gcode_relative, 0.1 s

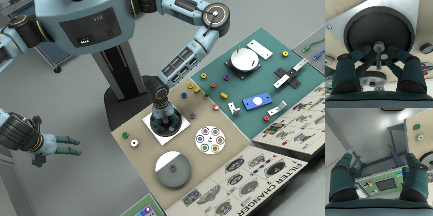R 527 -214 234, 0 0 -100, 0 100 0, 112, tips 19 -66 131, 19 66 131, -19 66 131, -19 -66 131. L 461 163 29, 26 0 -97, 0 100 0, 34, tips 18 27 131, 19 -24 131, -19 -22 131, -19 22 131. Base. Camera 827 139 995, -41 3 -91, 28 96 -10

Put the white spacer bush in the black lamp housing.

T2 G91 G1 X0.8 Y1.3 Z15.9 A0.0 B0.1 C0.5 S29.9
T2 M100 (thumb) -0.9 -0.8 1.0
